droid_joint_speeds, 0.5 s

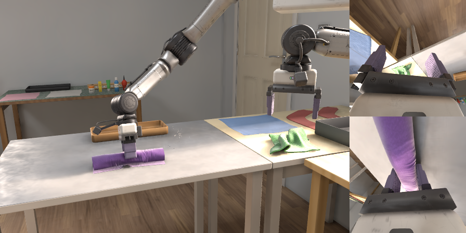R joints 1 43 -11 58 69 -54 21, 368 -553 31, 21 20 -96, -71 -64 -29, 38. L joints 43 10 -78 99 45 -97 80, 377 -45 226, 0 0 -100, 0 -100 0, 94. Torso joints 549. Base. Camera 1174 11 409, -87 -42 -25, -43 90 -2

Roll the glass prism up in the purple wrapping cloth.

[0.65, -0.21, -0.77, -0.35, -1.21, -0.88, 0.91, 0.66, 0.00, 0.00, 0.00, 0.00, 0.00, 0.00, 0.00, 0.00, 0.000, 0.000, 0.000, 0.000]
